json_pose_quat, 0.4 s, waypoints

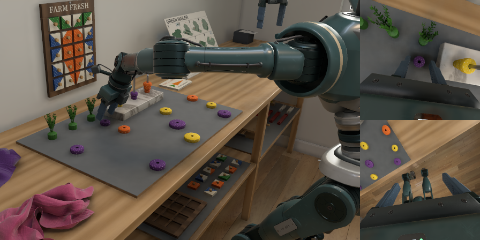R 396 -130 1143, 0 0 -100, 0 -100 0, 110. L 601 436 852, 40 13 -91, 32 -95 1, 49. Base. Camera -383 1031 1366, 66 -63 -42, -67 -74 6
{"right": {"position": [0.396, -0.130, 1.143], "rotation": [0.001, -1.000, 0.000, 0.000], "gripper": 0.110}, "left": {"position": [0.601, 0.436, 0.852], "rotation": [0.033, -0.963, -0.160, -0.215], "gripper": 0.049}, "base": [0.000, 0.000, 0.000]}

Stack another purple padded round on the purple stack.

{"left": {"position": [0.602, 0.435, 0.827], "rotation": [0.037, -0.963, -0.160, -0.212]}}
